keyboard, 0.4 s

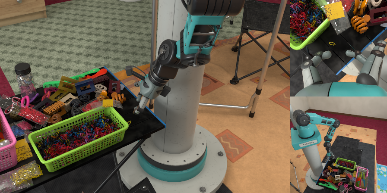R -15 655 798, -46 88 10, 12 -5 99, 32, tips 0 -24 108, 19 85 110, 0 22 109, -19 85 110. Camera 714, 1 61 79, 100 -2 0

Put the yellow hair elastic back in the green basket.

> a1 f11
